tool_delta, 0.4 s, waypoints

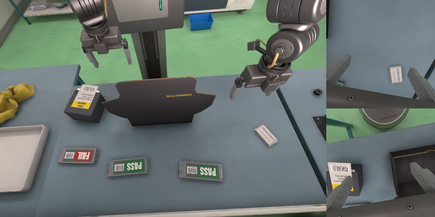R -203 413 421, 0 100 0, 100 0 10, 110. L 268 457 297, 0 100 0, 100 0 10, 110. Base. Camera 614, -5 88 48, 100 5 0

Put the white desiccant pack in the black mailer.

R500503500500500500500 L502502500500500500500 B511500473
